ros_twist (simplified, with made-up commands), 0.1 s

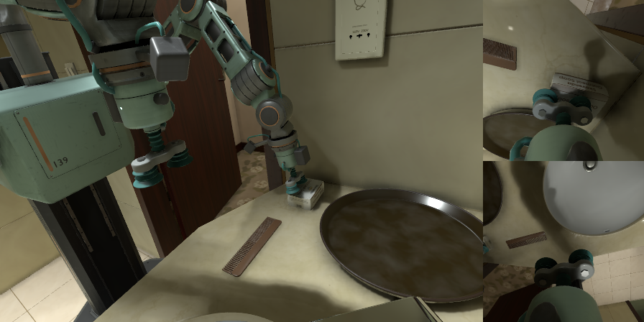R 625 -106 272, 0 0 -100, 0 -100 0, 40. L 620 237 49, 21 2 -98, -2 100 1, 40. Camera 875 -270 403, -57 70 -43, 81 57 -15

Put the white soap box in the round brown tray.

right_twist: {linear: {x: 0.000, y: 0.000, z: 0.000}, angular: {x: 0.00, y: 0.00, z: 0.00}}
right_gripper: {position: 0.040}
left_twist: {linear: {x: 0.004, y: 0.060, z: -0.049}, angular: {x: 0.00, y: 0.00, z: 0.00}}
left_gripper: {position: 0.040}
